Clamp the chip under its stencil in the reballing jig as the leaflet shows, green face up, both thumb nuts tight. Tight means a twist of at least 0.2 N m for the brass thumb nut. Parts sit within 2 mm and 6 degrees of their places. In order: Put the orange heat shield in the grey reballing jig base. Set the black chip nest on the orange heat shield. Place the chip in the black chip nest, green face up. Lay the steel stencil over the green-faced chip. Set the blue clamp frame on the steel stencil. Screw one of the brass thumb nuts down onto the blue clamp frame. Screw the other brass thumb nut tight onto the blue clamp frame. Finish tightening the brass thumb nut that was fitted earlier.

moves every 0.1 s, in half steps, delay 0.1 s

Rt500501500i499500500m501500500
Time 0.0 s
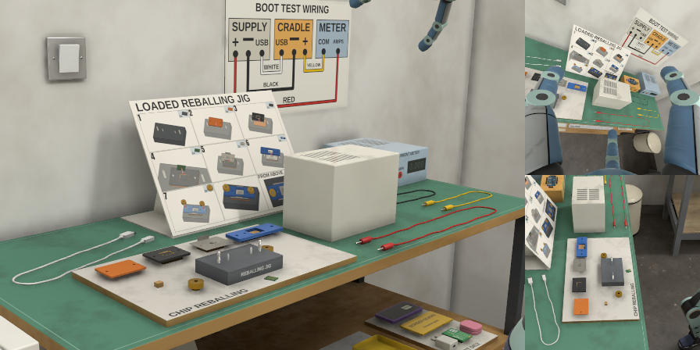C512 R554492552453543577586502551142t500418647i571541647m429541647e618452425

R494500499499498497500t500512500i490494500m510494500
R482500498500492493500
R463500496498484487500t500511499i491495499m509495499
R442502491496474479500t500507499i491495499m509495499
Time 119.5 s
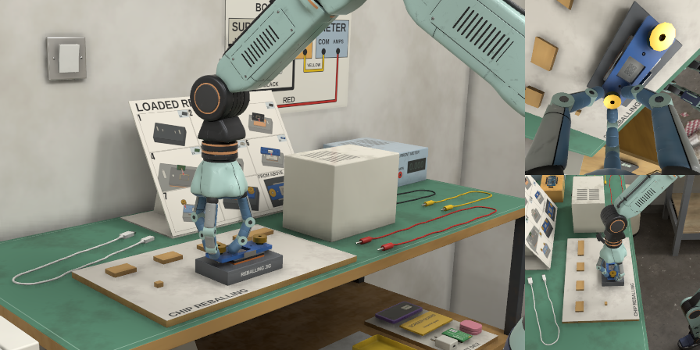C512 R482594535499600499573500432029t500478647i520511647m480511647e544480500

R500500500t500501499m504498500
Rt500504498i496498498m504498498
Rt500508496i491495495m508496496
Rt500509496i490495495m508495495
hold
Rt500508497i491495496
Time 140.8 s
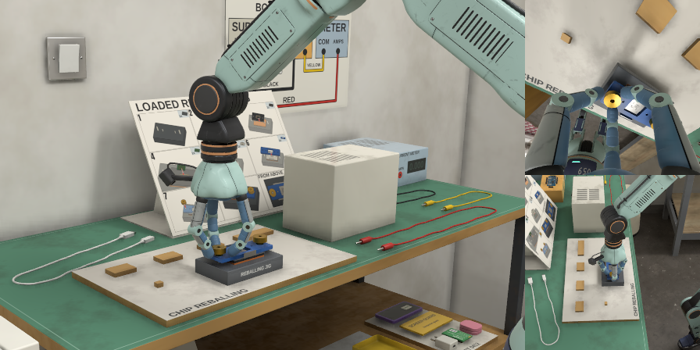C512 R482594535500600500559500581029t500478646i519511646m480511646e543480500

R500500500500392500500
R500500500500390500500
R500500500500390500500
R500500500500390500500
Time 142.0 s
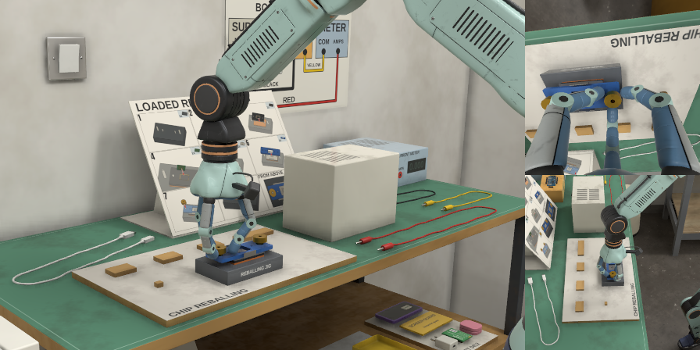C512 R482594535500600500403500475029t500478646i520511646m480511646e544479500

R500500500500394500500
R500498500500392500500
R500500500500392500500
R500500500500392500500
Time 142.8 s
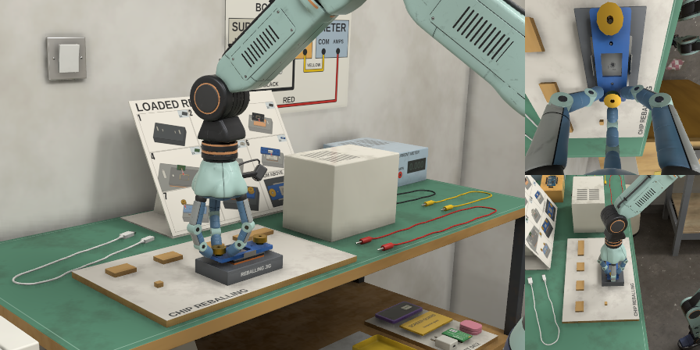C512 R482594535499600500533500405030t500477646i520511646m480511646e544479500

R500500500500438500500
R500500500500480500500
hold
Rt500504500i496498500m504498500
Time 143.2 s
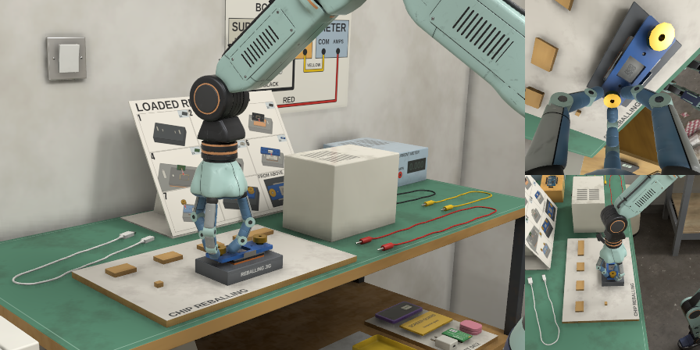C512 R482594535500600500573500432030t500477646i520511646m480511646e544480500

hold
Rt500504500m504498500
Rt500504500i496498500m501500500
Rt500502500i497499499m503498499
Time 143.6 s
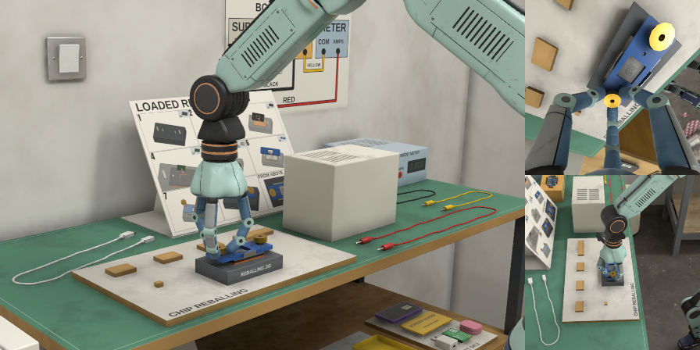C512 R482594535500600500573500432023t500481647i517510647m483510647e544480500

Rt500505498i493496497m507496497
Rt500506497i492495496m509494496
hold
Rm508495496
Ri492496496
hold
R500500500500506500500t500506497i491496495m509494495
R500500500500544500500t500507497i490495495m510494495
R500500500500584500500
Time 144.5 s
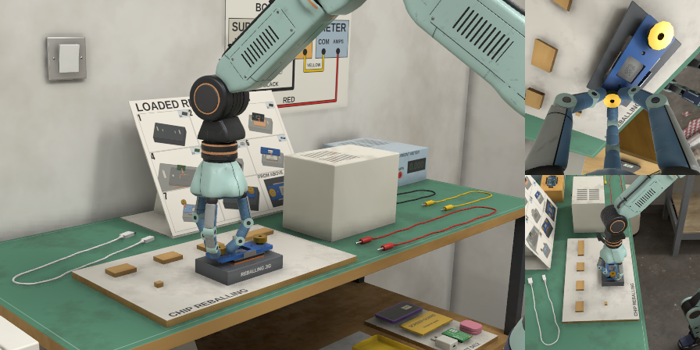C512 R482594535500600500568500427021t500481646i516509646m484509646e544480500

R500498500500600500500
R500498500500604500500
R500500500500604500500
R500500500500604500500
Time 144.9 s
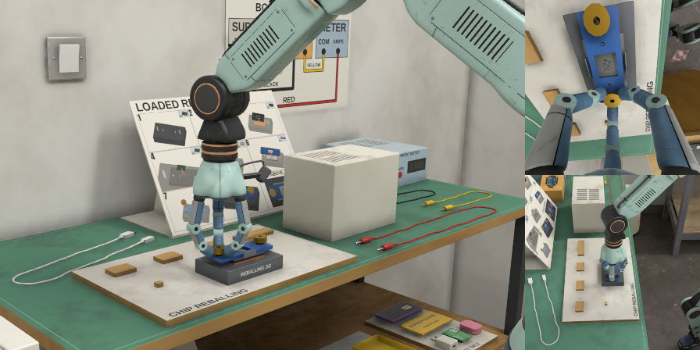C512 R482594535499600500500500400021t500481646i516509646m484509646e544479500

R500500500500606500500
R500500500500606500500
R500500500500606500500
R500500500498606499500
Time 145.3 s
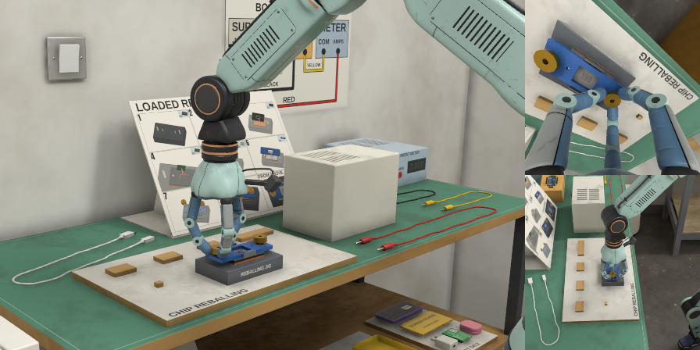C512 R482594535499600500429499429021t500481646i516509646m484509646e544479500

R500500500498606499500
R500500500501604498500
R500500500501606498500
R500500500500604500500
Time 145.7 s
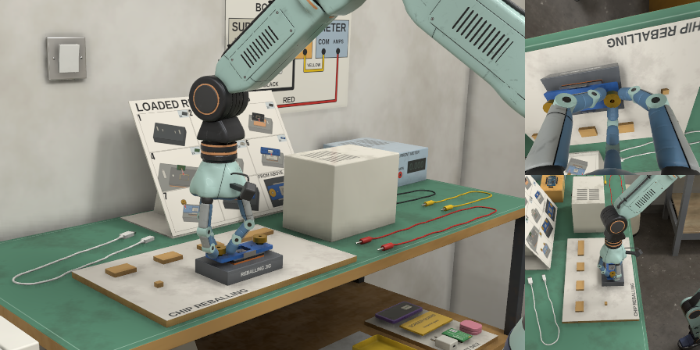C512 R482594535500600500400500502021t500481646i516509646m484510646e543480500

R500500500500604500500
R500500500500606500500
R500500500500604500500i489496495m509492495
R500500500502606501500
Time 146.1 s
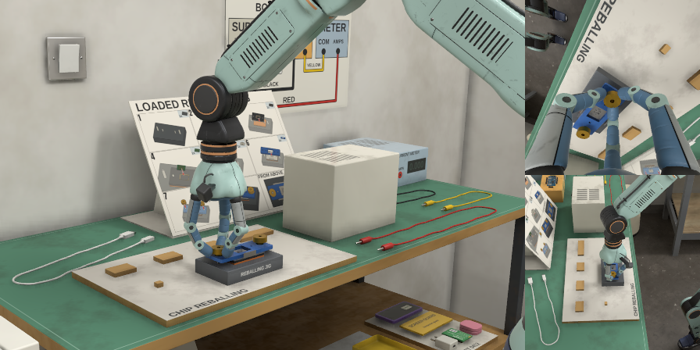C512 R482594535500600500430500572021t500481646i516508646m485510646e543480500

R500500500502606501500
R501500498500606500500
R501500498500606500500t500507497i488499496m508491495
R500500500500598500500
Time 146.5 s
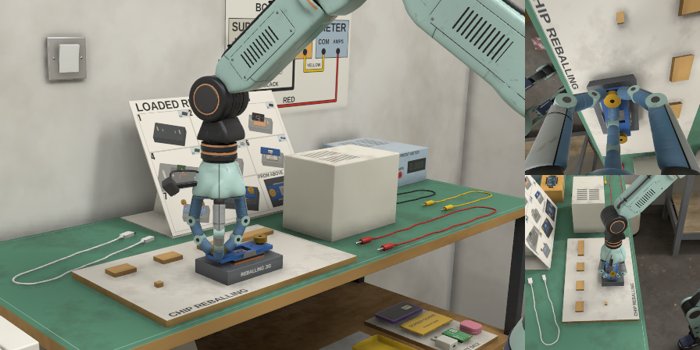C512 R482594535500600500503500600021t500481646i516507646m485511646e543480500

R500500500500562500500
Ri488499495m507490495
hold
hold
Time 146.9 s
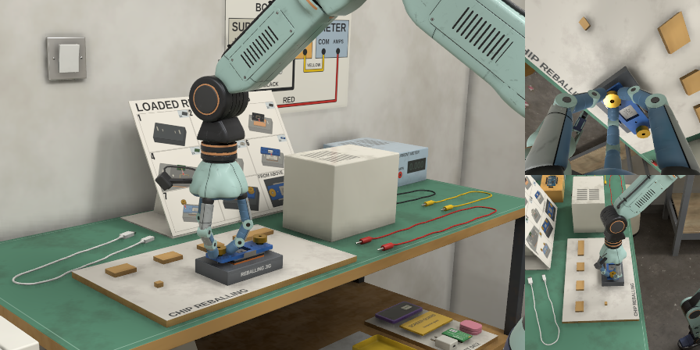C512 R482595535500600500539500592020t500481646i516508646m485510646e543480500

hold
Rt500513494i482495491m514485490
R501500498500504500500t500520489i473489483m523481482
R501500498500516500500t500521488i472489482m524480481
R500498500500528500500i472489481
R500498500500522500500i471489481
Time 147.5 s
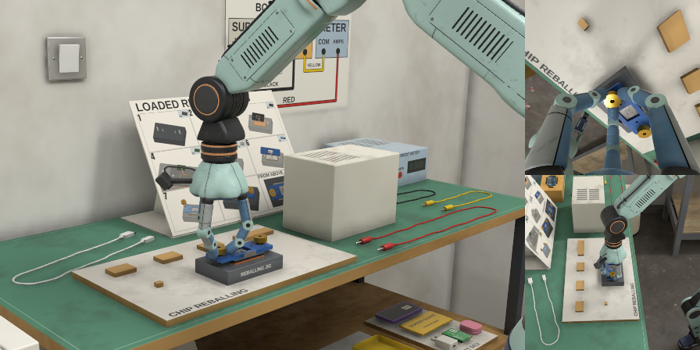C512 R482595535500600500543500590019t500482645i516508646m486510646e543480500

Rm523479482
Ri471491482m522478482
hold
hold
hold
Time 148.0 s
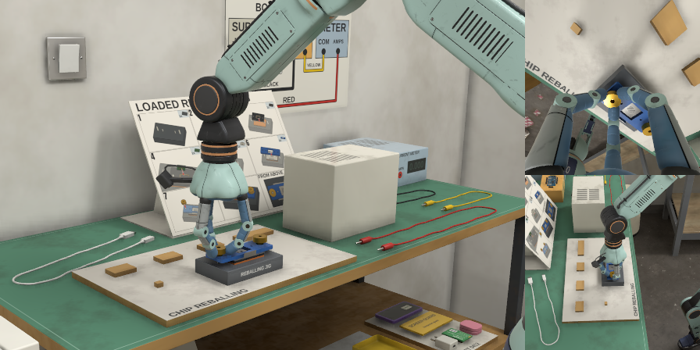C512 R482595535500600500551500586019t500482645i516507646m486510646e543480500

hold
Ri470492481
R500496500
Rm521477481
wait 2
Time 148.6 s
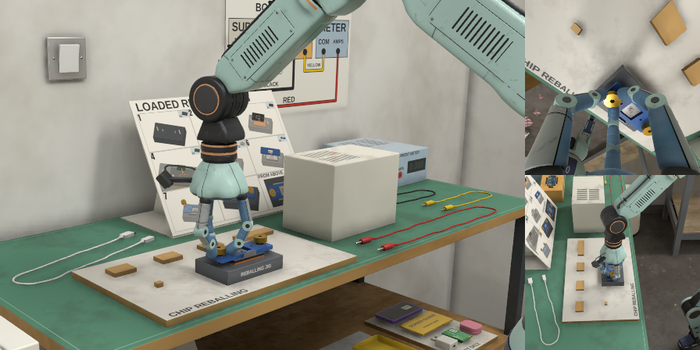C512 R482595535500600500551500586019t500482645i515508646m486510646e543480500

R500498500500510500500
R500498500500516500500
hold
hold
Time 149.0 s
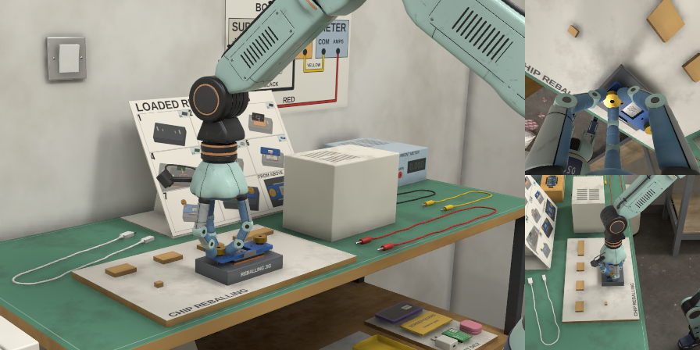C512 R482595535500600500556500583019t500482645i515508645m486510646e543480500

hold
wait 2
R501496498500514500500t501521488i470493481m521476481
R501496498500524500500
R500498500500518500500
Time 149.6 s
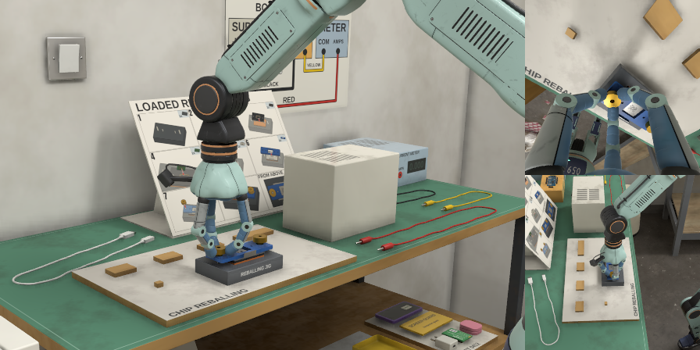C512 R482595535500600500561500579019t500482645i515508645m485509646e543480500

hold
hold
hold
hold
R501496498500518500500
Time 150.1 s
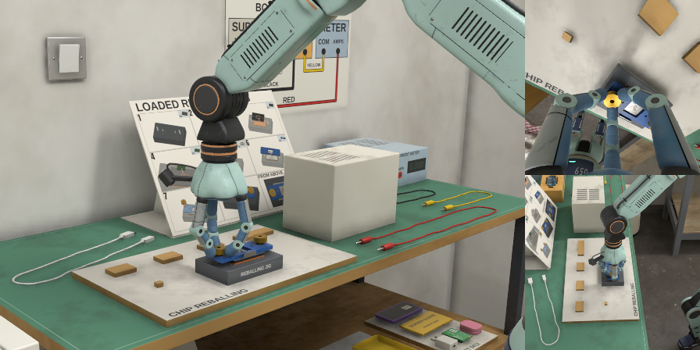C512 R482595535500600500565500576019t500482645i515508645m485509646e543480500

R501496498500532500500
R500498500500524500500
hold
hold
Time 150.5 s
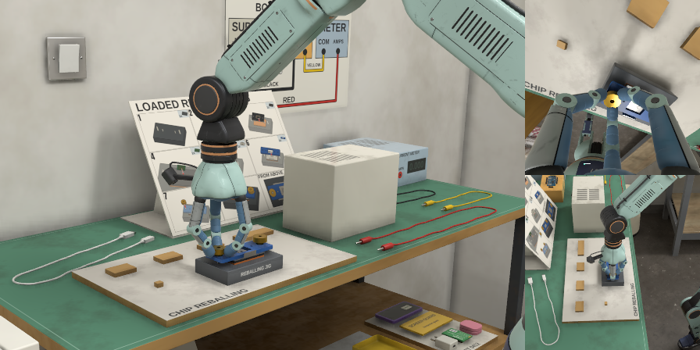C512 R482595535500600500575500566019t500482645i515508645m485509646e543480500

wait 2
R501496498500512500500
R501496498500520500500
hold
R500498500500506500500
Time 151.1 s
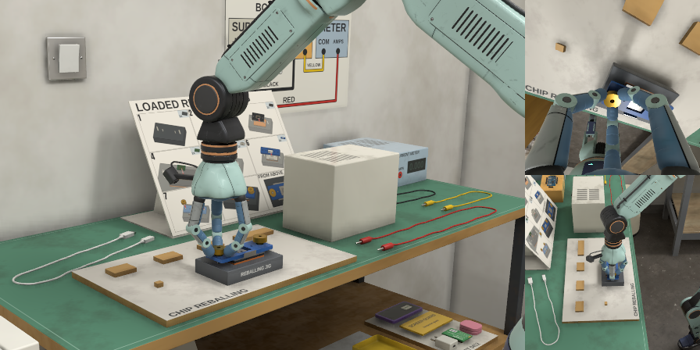C512 R482595535500600500579500561019t500482645i515508645m485509646e543480500

hold
hold
hold
R500496500500508500500
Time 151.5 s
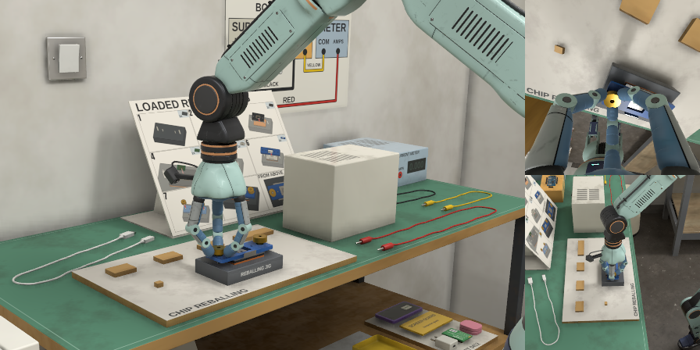C512 R482595535500600500580500559019t500482645i515508645m485509646e543480500

R500496500500514500500
Ri471491482m523479482
R501498498
Rt501521488i473488482m524481481
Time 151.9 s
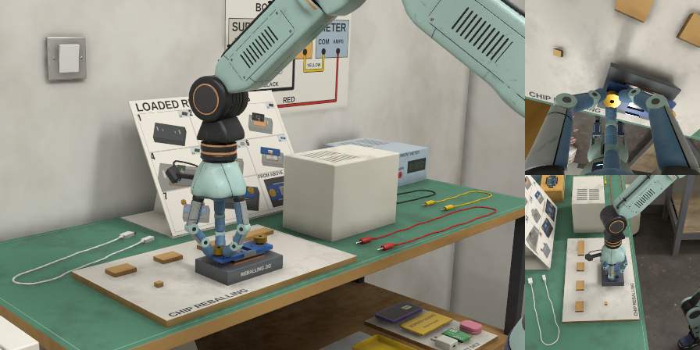C512 R482595535500600500583500555019t500482645i513511645m483507646e543480500

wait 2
R501498498500524500500m525482481
R501498498500544500500i474488482
R501498498500532500500
R500498500500512500500
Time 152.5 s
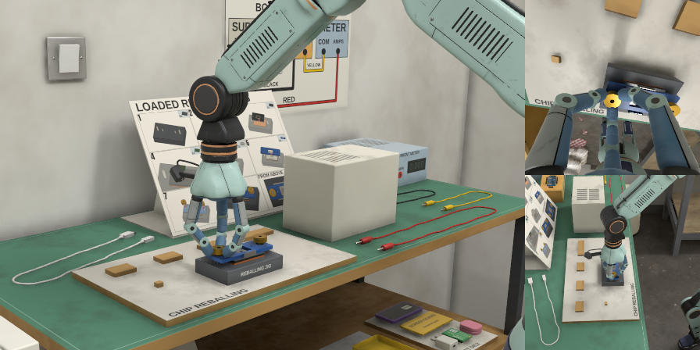C512 R482595535500600500591500541019t500482645i515509645m485509646e543480500

Ri470491482m521478482
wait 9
Rt501521488i469492481m521477482
hold
hold
hold
hold
hold
hold
Rt501521488m520476482
hold
hold
Rt500511495i484494493m512489493
Rt500501500i499500500m501500500
Rt500498500i502501500m498501500
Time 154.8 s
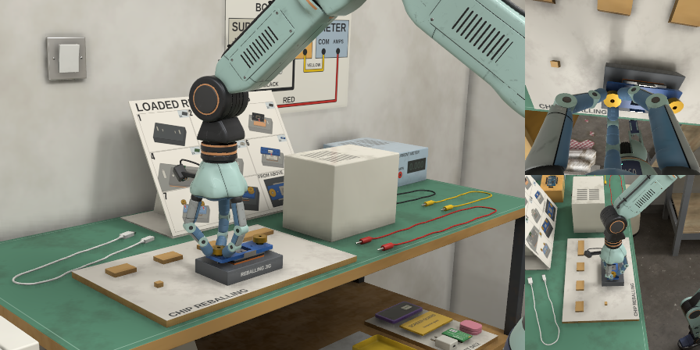C512 R482595535500600500593500537019t500482646i516508646m486510646e543480500

Rt500497500i502502500m497501500
R500500500
hold
hold
Ri501501500m498500500
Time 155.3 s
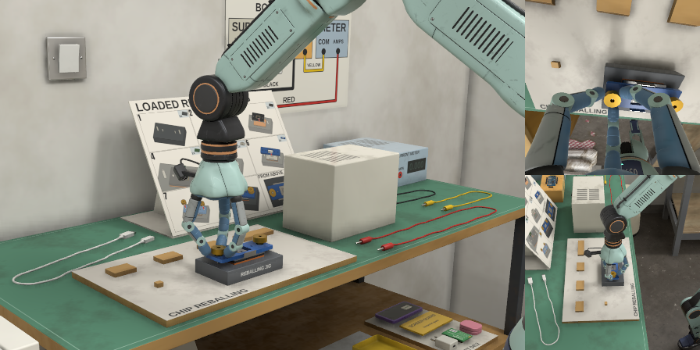C512 R482594535500600500593500536027t500479646i519510646m482511646e543480500

Rt500499500
Rt500498500i502502500m497501500
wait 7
R500494500
R500484500500498500500
R503476502500490500500
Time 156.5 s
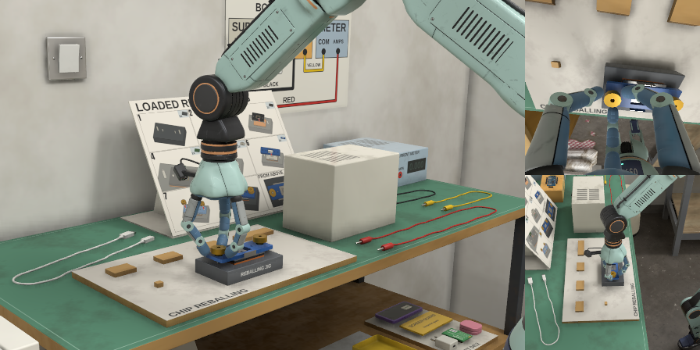C512 R482594535500600500593500536031t500477646i521512646m480513646e544480500

R506476506500476500500t500498500i501501500m499500500
R510484511500452500500
R513492513500430500500
R517498515500416500500
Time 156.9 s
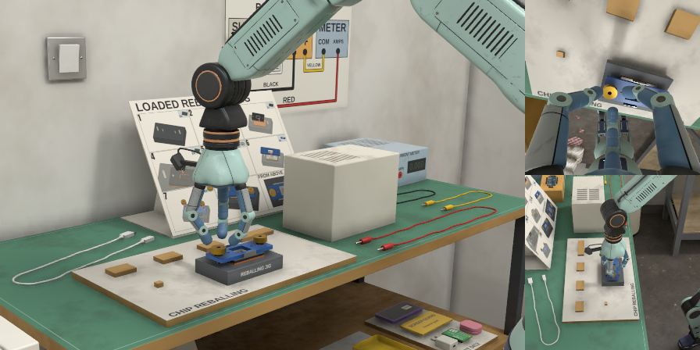C512 R483589536500600500584500554033t500475646i521512646m479512646e546477500

R519500519500410500500
R519500519500410500500
R519500519500406500500
R517500518500408500500
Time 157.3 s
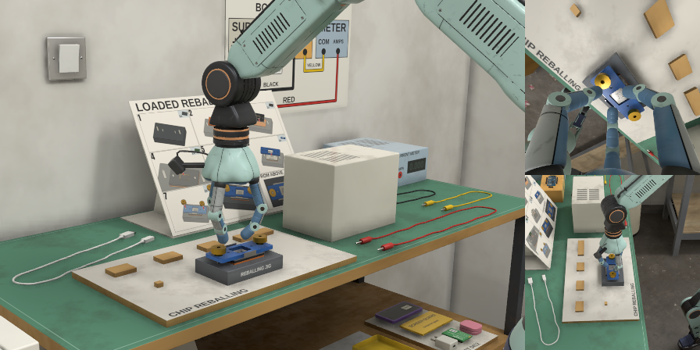C512 R487589540500600500532500595034t500475646i522513646m479512646e548476501

R517500518498406499500
R519500519498408499500
R519500519500408500500
R517500518500406500500
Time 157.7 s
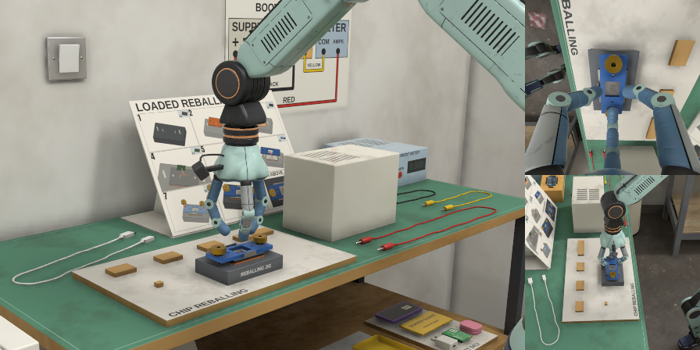C512 R491589544500600500465500594034t500475646i522513646m479512646e549475503

R517500518500406500500
R519500519500410500500
R517500518500408500500
R518500516500412500500
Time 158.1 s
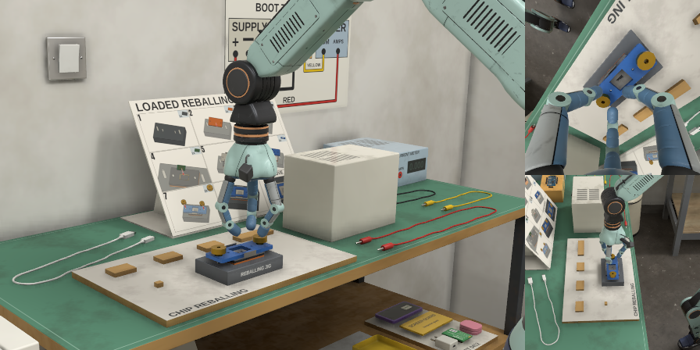C512 R496589548500600500412500548034t500475646i522513646m479512646e551475505

R517500515500420500500
R512500512500440500500
R507500507500462500500
R502500504500482500500
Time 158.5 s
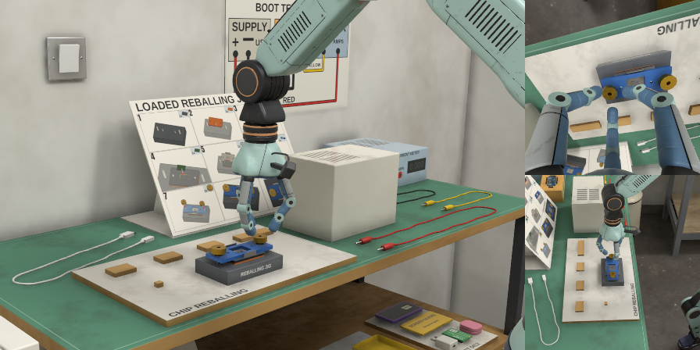C512 R499589551499600500400499492034t500475646i522513646m479512646e553474506

hold
hold
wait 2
R502504501
R502510501
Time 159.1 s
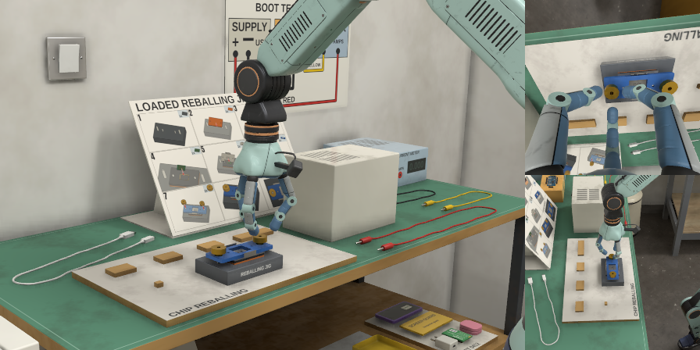C512 R499589552499600500401499484034t500475646i522513646m479512646e553474506

R502518501
R502522501
R500518500
R500512500
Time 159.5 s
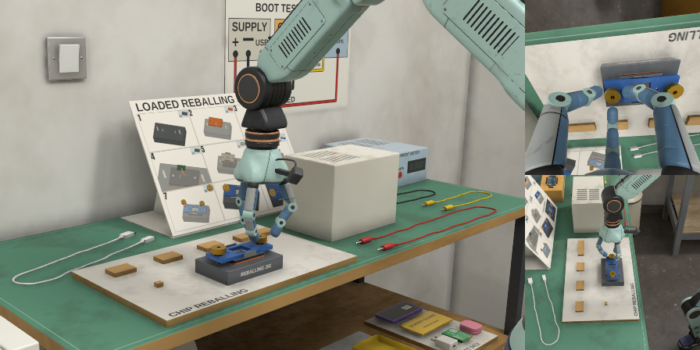C512 R500592552500600500401499484034t500475646i522513646m479512646e552476507

R500508500
hold
R500500500
Rt500504500i497498500m504498500
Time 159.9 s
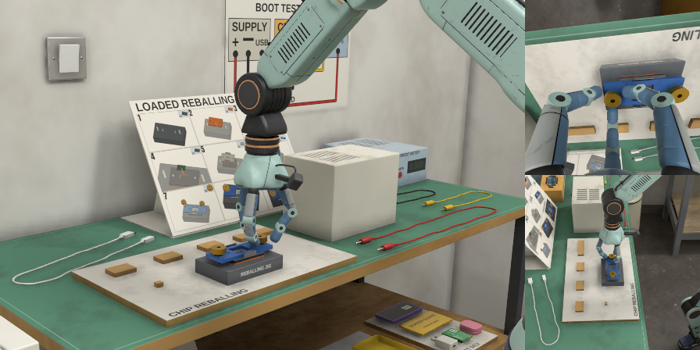C512 R500594552499600500401499484034t500475646i522513646m479512646e552477508

hold
Ri497498500
Rt500504500i496498500m504498500
Rm504498500
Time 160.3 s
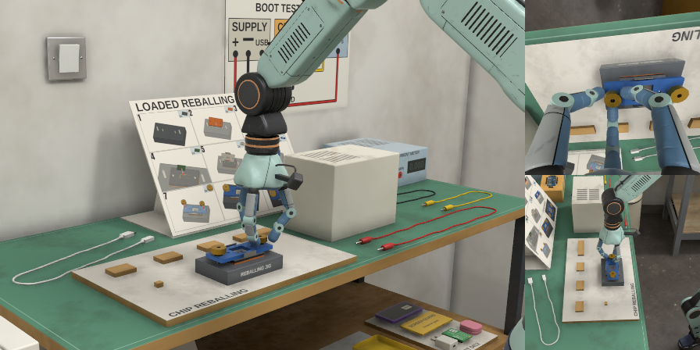C512 R500594552499600500401499484027t500479646i519511646m482511646e552476508

Rt500504500i496498500m504497500
Rt500501500i501500500m499500500
Rt500502499i496498498m504497498
Rt500505497i492495496m509495495
Rt500504498i493496497m508495496
Rt500503499i495497498m506497497
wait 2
R500500500500538500500t500504498i494497497m507496497
R500500500500576500500
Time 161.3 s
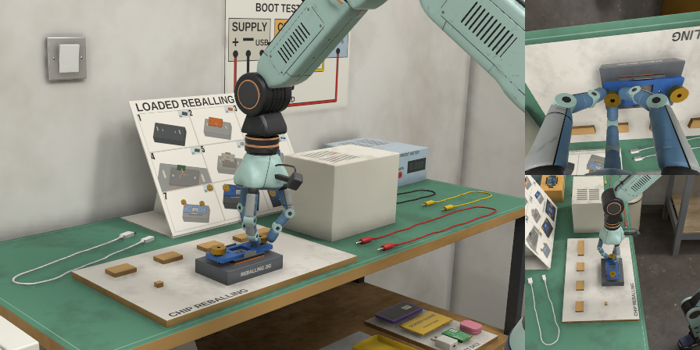C512 R500594552499600500401499484022t500481646i516509646m484509646e552476508

R501500498500592500500t500505498i492497497m507494497
R501500498500592500500i492499497m506493497
R500500500500592500500
R500500500500590500500
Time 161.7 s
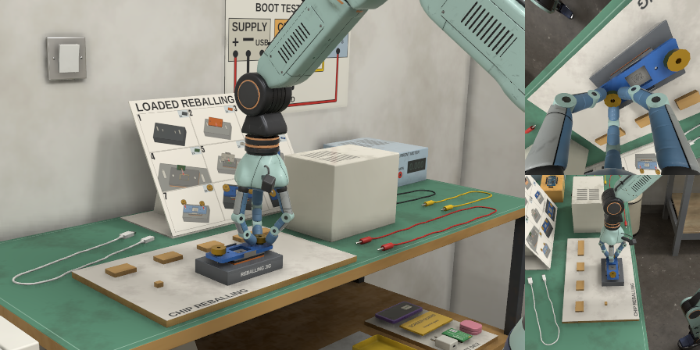C512 R500594552499600500411499546021t500482646i517508646m485511646e552476508

R500500500500592500500
R500500500500594500500
R500500500500592500500i492500497m505492496
R500500500500586500500
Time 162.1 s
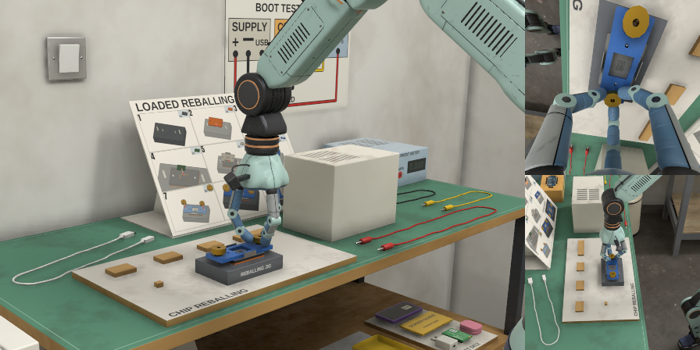C512 R500594552500600500461500592021t500481646i517508646m485511646e552477508

R500500500500554500500
R500500500500518500500i490501497m505491497
Rt500506497i489500496m506490496
Rt500507497i488500495m507489495
